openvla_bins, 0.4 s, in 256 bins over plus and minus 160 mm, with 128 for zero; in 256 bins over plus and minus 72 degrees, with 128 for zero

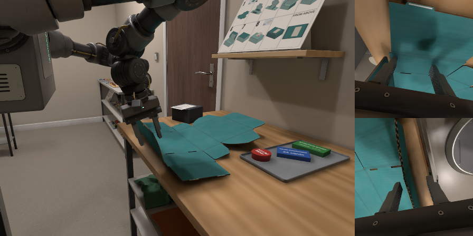R -86 62 669, 24 90 36, -89 35 -29, 50. L -126 25 938, 20 95 -24, 93 -10 35, 66. Base. Camera 297, 0 -97 -26

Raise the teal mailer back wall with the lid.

155 84 121 132 105 107 242 127 142 132 127 126 128 154 128 128 128
